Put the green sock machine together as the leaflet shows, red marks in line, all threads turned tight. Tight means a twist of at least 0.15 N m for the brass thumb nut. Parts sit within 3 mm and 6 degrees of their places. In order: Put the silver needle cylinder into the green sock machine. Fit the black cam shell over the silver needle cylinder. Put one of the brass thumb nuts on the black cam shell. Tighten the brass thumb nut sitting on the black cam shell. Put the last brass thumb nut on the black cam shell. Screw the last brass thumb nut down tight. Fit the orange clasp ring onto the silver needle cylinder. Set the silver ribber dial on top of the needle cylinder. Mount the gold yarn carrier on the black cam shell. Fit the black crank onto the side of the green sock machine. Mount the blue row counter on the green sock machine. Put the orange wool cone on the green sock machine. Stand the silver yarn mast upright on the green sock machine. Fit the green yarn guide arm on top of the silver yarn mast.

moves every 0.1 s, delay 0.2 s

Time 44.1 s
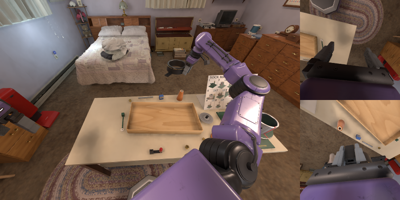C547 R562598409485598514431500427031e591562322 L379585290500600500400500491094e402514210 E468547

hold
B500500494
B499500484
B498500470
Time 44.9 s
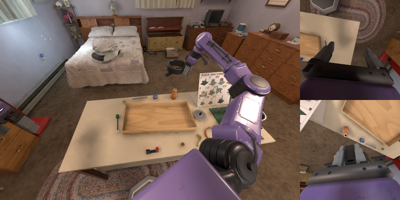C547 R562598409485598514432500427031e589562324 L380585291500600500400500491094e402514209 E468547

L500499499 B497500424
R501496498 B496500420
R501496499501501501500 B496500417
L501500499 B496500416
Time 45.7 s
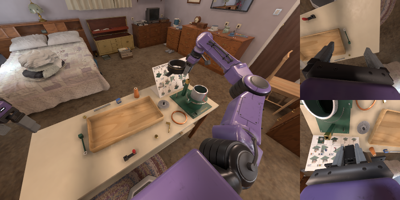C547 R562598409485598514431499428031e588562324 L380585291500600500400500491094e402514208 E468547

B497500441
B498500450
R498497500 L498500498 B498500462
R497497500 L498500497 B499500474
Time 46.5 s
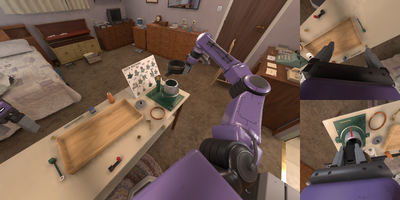C547 R562598409485598514431499428031e591562322 L380585291500600500400500491094e401514211 E468547

hold
hold
R499506499
R497517499
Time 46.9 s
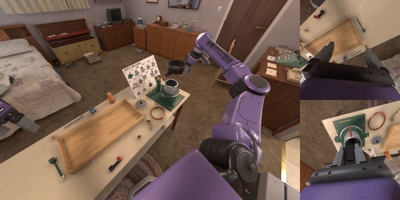C547 R562598409485598513432499427031e591562322 L380585290500600500400500491094e402514211 E468547

R495536500501499501500
R493549501
R494554501502499501500
R494550501502499501500
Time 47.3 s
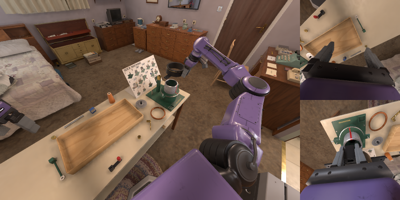C547 R561606409485598513432499427031e592563322 L380585290500600500400500491094e402514211 E468547

R496537500
R497524499
R498510499
hold
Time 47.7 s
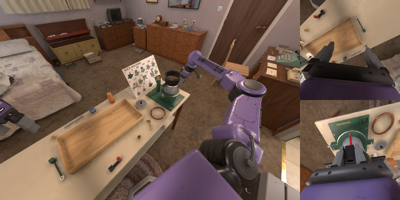C547 R559623410485598514432500426031e592567321 L380585290500600500400500491094e402514210 E468547

hold
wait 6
R499496499
hold
hold
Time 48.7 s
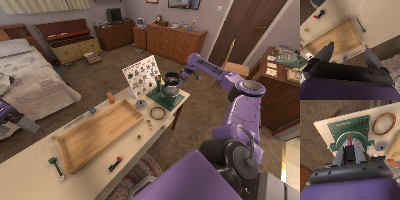C547 R559625410485598514433500426031e592568322 L380585290500600500400500491094e402514211 E468547

hold
R499502500
R499507500
R499512500
R499513500
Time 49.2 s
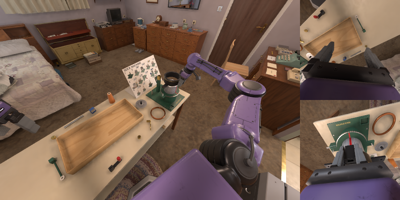C547 R558625410484598514433500426031e592568322 L380585290500600500400500491094e402514211 E468547

R500511500
R500507500501500501500
hold
hold
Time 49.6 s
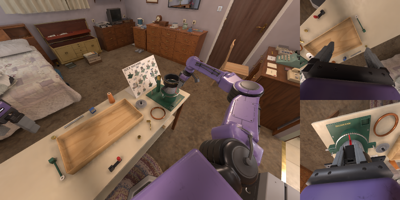C547 R558630410485598514433500426031e592568322 L380585290500600500400500491094e402514210 E468547

R499498499
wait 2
R500503499
R500510499
R500521499
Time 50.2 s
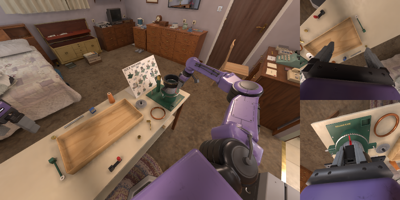C547 R558631410485598514433500426031e592569322 L380585290500600500400500491094e402514211 E468547

R500527500
R500528500
R500523500
R499515499
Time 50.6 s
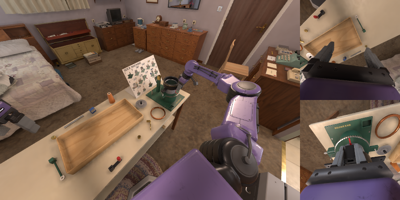C547 R558638410485598514432500426031e591570323 L380585290500600500400500491094e402514211 E468547

R499508499
R499503499
hold
hold
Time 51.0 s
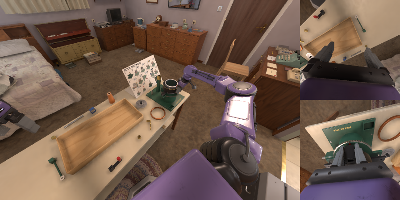C547 R558645410485598514432500426031e590571324 L380585290500600500400500491094e402514210 E468547

hold
R500501500e500505500 Le500500501
R500506499
R500509499
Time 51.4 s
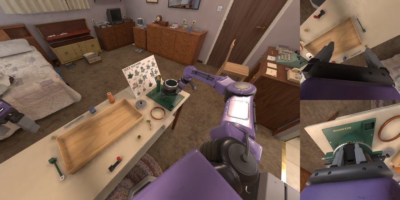C547 R558646410485598514433500426031e590571324 L380585290500600500400500491094e402514211 E468547

R500509499
hold
hold
hold
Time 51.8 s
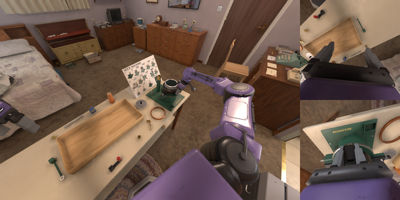C547 R558649410485598514433500426031e589573324 L380585290500600500400500491094e402514210 E468547

hold
hold
R499500500500500500517
hold
hold
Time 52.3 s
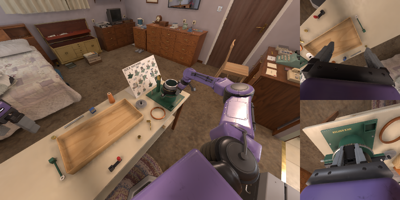C547 R558649410485598514433500426031e589573324 L380585290500600500400500491094e402514211 E468547

hold
R501500500
hold
hold
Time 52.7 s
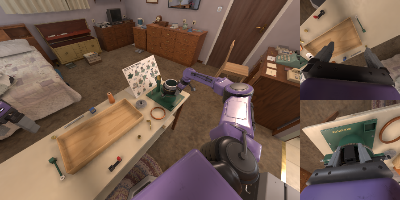C547 R558649410485598514433500426048e589573325 L380585290500600500400500491094e402514211 E468547

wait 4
R500501500
hold
R500501500
hold
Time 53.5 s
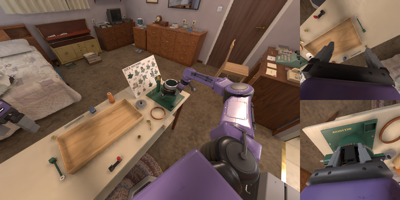C547 R558649410485598514433500426048e589573325 L380585290500600500400500491094e402514211 E468547

hold
R501493499
R503484498
R505471496
R505460493
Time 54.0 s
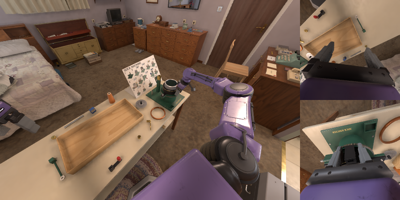C547 R558649410485598514433500426048e589573325 L380585290500600500400500491094e402514211 E468547

R499454488499500500500
R490454481498500499500
R475464470497501499500
R461477460496501499500
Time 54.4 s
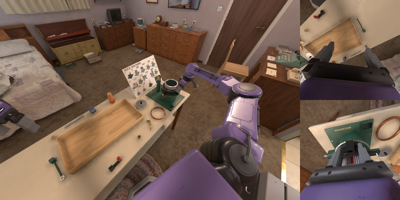C547 R560638408485598514432500426048e593571321 L380585290500600500400500491094e402514211 E468547

R451495452495501499500
R447511448495501499496
R445522446495502499500
R445527445495502499500
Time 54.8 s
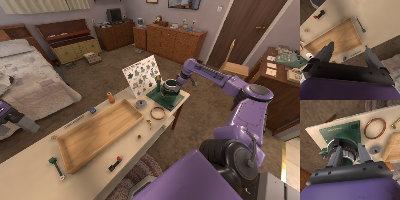C547 R549628396486598511432498427048e598570317 L380585290500600500400500491094e402514211 E468547

R446528445495502498500e494501507
R446529445495502498500e489501511
R447529445496502498500
R447529445496502498500
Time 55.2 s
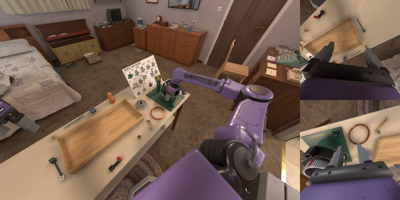C547 R531636378488599506430496429044e597570318 L380585290500600500400500491094e402514211 E468547

R448529445497502497500
R448529445497502497500
R448529445498502497500e456497527
R448529446498502497500e450499527
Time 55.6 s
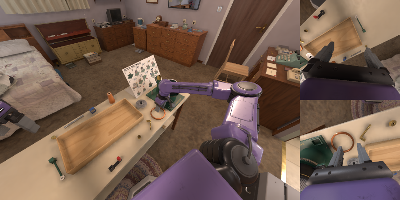C547 R513646360491600502428495431044e590569324 L380585290500600500400500491094e402514211 E468547

R448529446499502497500e442501526
R450530447499502497500e437503523
R453528451499502497500e438506518 Le500502500
R459524457e444507512
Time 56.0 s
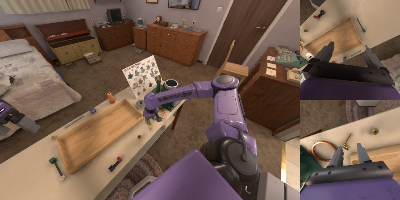C547 R495656341496600500426497433044e574569333 L380585290500600500400500491094e402514211 E468547

R469518468500501498500e457507507
R479511479
R489507489
hold
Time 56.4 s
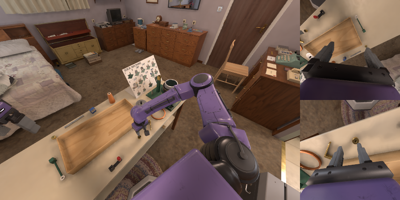C547 R481665326500600500425500434044e554570338 L380585290500600500400500491094e402514211 E468547

hold
hold
hold
hold
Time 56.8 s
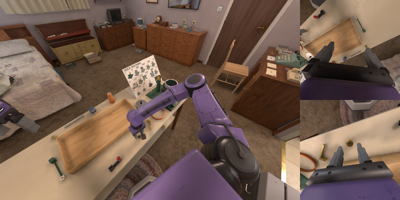C547 R478666323500600500424500435044e550571338 L380585290500600500400500491094e402514211 E468547

hold
R501506500
R501512499
R502522498500501500500
R501527498
R501525499e496515500
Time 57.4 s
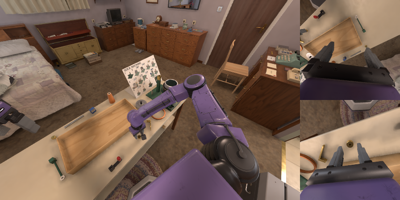C547 R478669323500600500424500435044e549572338 L380585290500600500400500491094e402514211 E468547

R500518500
R500509500
hold
hold
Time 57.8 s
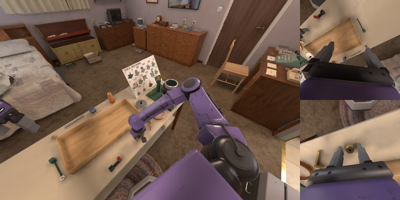C547 R478677323500600500424500435044e547576338 L380585290500600500400500491094e402514211 E468547

hold
R500500500500500500460
R500500500500500500460
R500500500500500500474
hold
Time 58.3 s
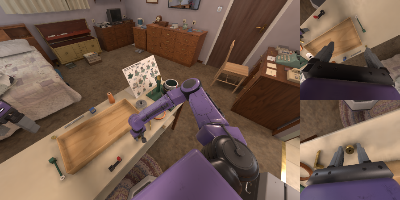C547 R478677323500600500424500435026e547577338 L380585290500600500400500491094e402514211 E468547

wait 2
R501493501500499500500
R502486503500497500500
R506477511500488500500
R512473520500477500500e525489499
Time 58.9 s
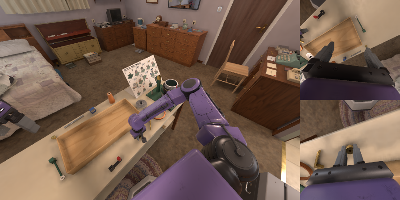C547 R478676323500600500424500435022e547577338 L380585290500600500400500491094e402514211 E468547

R518472531500465500500e533490497
R523475538500456500500e536494495
R525478543500451500500e534494494
R526479545500449500500e532497493
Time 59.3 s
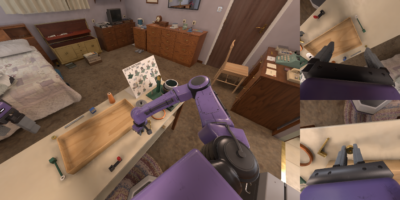C547 R482668330500600500446500416022e555574338 L380586290500600500400500491094e402515211 E468547

R526478545500449499500e531498492
R526478544501449500500
R526478544501449500500
R526478544501449500500
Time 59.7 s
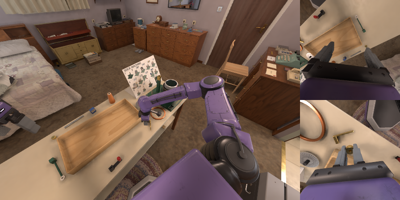C547 R491660345500600500502500400022e566572336 L380585290500600500400500491094e402514211 E468547

R526478544500449499500e516501494
R526478544500448499500
R525478544500448500500
R526479544500448500500
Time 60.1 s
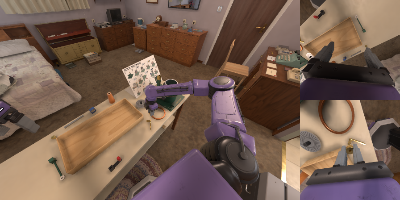C547 R500652361500600500558500419022e574571333 L380585290500600500400500491094e402514211 E468547

R526478544501449500500
R526478544501449500500
R526478544501449500500e501503500
R525479544500449500500
